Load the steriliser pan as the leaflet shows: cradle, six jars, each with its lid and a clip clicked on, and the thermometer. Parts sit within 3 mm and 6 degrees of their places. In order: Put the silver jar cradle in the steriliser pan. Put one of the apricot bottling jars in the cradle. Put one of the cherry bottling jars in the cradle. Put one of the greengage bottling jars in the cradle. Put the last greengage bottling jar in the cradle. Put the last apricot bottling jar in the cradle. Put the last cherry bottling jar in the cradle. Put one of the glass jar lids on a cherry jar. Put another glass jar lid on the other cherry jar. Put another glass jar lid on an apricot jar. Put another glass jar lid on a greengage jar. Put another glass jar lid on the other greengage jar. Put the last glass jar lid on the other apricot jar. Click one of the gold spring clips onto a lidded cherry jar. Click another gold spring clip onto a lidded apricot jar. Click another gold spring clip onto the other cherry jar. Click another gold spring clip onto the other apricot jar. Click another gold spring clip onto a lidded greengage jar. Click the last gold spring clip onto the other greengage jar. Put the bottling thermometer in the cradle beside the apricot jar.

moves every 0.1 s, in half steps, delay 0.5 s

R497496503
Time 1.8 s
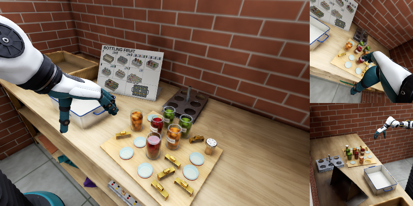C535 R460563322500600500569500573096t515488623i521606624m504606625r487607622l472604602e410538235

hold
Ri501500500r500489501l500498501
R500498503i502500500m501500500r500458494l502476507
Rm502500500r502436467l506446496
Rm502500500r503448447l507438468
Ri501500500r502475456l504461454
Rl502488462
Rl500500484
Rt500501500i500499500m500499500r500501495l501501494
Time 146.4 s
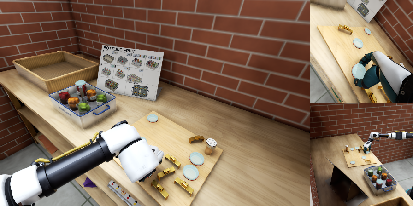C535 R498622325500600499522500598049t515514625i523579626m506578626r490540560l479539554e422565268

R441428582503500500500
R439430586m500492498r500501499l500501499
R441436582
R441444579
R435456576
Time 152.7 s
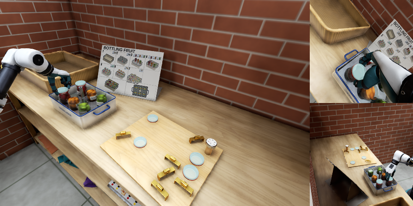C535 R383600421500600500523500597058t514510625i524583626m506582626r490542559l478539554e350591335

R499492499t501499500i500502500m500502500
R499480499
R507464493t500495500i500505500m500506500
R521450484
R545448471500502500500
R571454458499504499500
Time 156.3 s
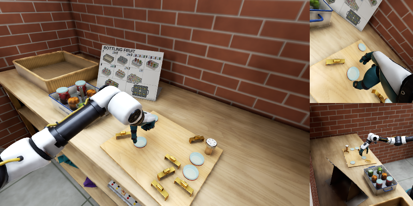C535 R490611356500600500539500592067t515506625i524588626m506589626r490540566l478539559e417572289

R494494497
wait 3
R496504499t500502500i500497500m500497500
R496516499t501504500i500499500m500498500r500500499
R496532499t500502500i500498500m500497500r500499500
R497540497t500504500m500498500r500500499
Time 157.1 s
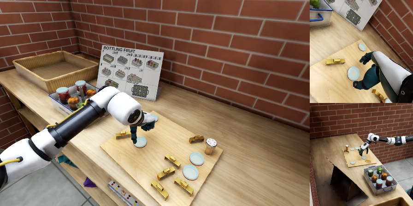C535 R490610356500600500539500592067t515506625i524588626m506589626r490540566l478539559e417573288

R496536499t500499500i500501500m500500499r500500501
R496528499t500505500i500498500m500497500r500500499
R496518499t500499500i500499500m501500500r500500501
R497512497m500500501
R497504497m500501500
hold
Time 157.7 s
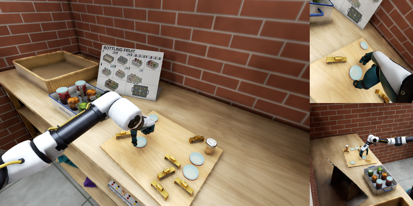C535 R490618356500600500539500592061t515509625i524586626m506585626r490540566l478539559e416575289

hold
Rt500504500i500496500m500495500
hold
Ri500496500m500495500
Rt500504500i500496500m500495500
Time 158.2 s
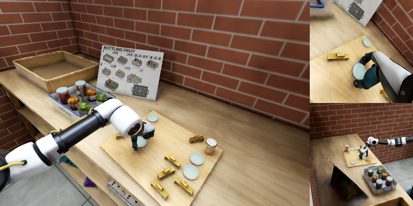C535 R490622356500600500539500592061t515509625i524585626m506585625r490540566l478539559e415576290

Ri500495500m500495500
Rt500499500i500495500m500500499
Rt500502499i500499499m500498499
Rt501509499i500498499m500496499r500500498l500500499
Rt501516498i499495499m500493499r500500497l501500497
Ri499494500m500493499
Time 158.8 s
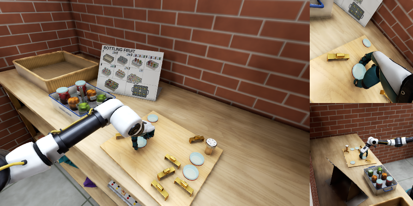C535 R490622356500600500539500592052t515512625i524579626m506579626r490540566l478539559e415576290

Rt501515498i499492499m500492498r500500497
Rm500491498r500500497l501501498
Rt500515498l501501498
Rr500500497l500500498
Rr500500497l500500498
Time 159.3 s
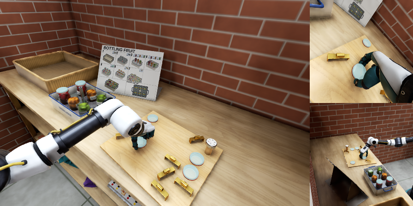C535 R490622356500600500539500592050t515514624i524579625m506579625r490540564l479539557e415576290

hold
R496490499r500501497l500501498
R493478499
R483460506501498501500
R466440515500496500500r499501499l500501499
R444430527500492500500
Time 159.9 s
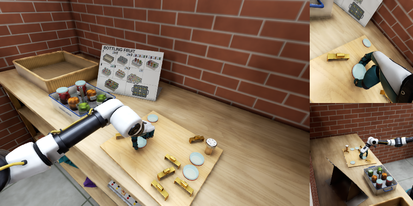C535 R490622356500600500539500592049t515514624i524578625m506578625r490540559l479540553e415576290

R423428537500490500500
R410432544500488500500t501515498r500501499
R405436550500488500500
R402442553500486503500
R401448554500486503500
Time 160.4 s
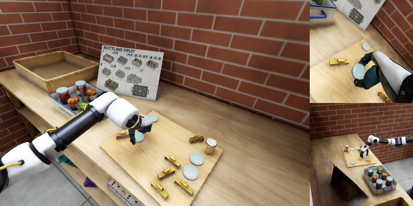C535 R485613360501600500536500593049t515514624i524578625m506578625r490541557l478541551e416576287

R399456556500486500500
R395468557500486500500
R395476557500486500500
R392478557499484501500
R394478559500484500500
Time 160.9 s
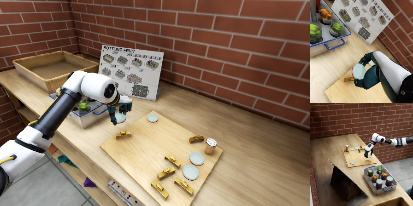C535 R463598372500600500526500597049t515514624i524578625m506578625r490542556l478541551e413579289

R394478559501484501500
R392480557500486500500
R392478557500486500500
R394480556500486500500
R398480554500486500500
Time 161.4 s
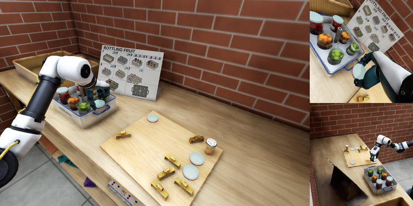C535 R440593385500600500515500599049t515514624i524578625m506578625r490542556l478541551e405585301

R412486548500488500500
R426494540500490500500
R450504526500492500500
R471510513
R487510504
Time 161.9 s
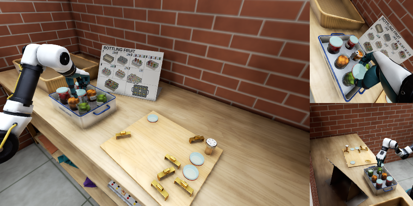C535 R412589401500600500502500600049t515514624i524578625m506578625r490542556l478541551e383589323

hold
hold
hold
hold
hold
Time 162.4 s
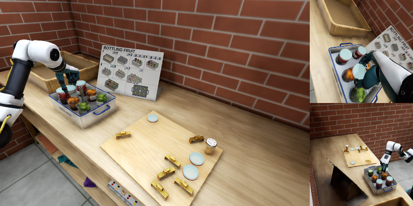C535 R401590408500600500496500600049t515514624i524578625m506578625r490542556l478541551e373590329

hold
R499498499
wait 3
R497502500
R497512500
R497524500
R497530497
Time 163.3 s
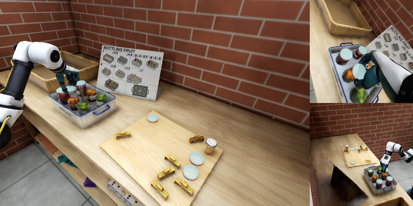C535 R401591408500600500496500600049t515514624i524578625m506578625r490542556l478541551e373590329

R497528497
R497520497
R497514500
R497510500
hold
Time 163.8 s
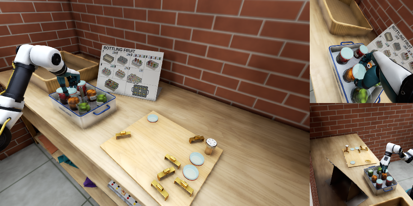C535 R401596408500600500496500600049t515514624i524578625m506578625r490542556l478541551e373592327

hold
hold
Rt501508499i500497500m500496499
Rt500499500i500499500m500499500
Rt500498500i500502500m500502500
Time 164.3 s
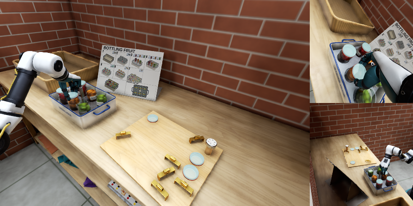C535 R401600408500600500496500600049t515514624i524578625m506578625r490542556l478541551e372594325

Rt500497500i500504500m500504500
hold
Ri500502500m500502500
Ri500501500m500501500r500499502l500499502
Rt500501500r500498506l500499503
Rl501497504
Ri500501500l501499505
Rr500500502
Rt500499500i500502500m500502500r500500502l500500503
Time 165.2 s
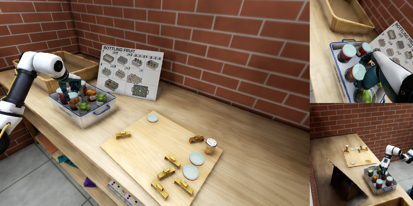C535 R401600408500600500496500600057t515510624i524582625m506582625r490542556l478541552e372594325

R499488499r500500502
R499474499t500495500i500505500m500506500r500500502l500500502
R500452497r500500502
R504438499
R523444497500504500500r500500501
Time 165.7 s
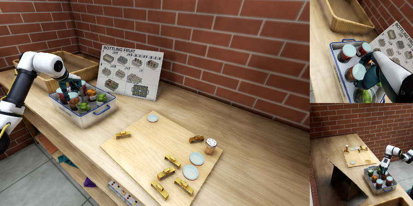C535 R401600408500600500496500600057t515511624i524583625m506583625r490540563l479539558e372594325

R547460495500510500500
R575482492500514500500
R595494491500518500500
R607506489500520500500
R609512488500520500500
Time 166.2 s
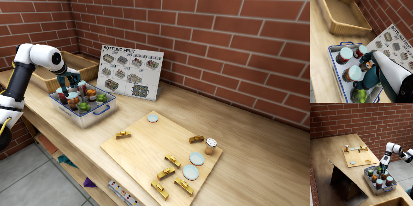C535 R403590408500600500497500600067t515506624i524588625m507588625r490540566l478539560e375589329

R609518488501520499500
R607516489501520499500
R602516490500518497500
R595514491500518497500
R578512491501516499500
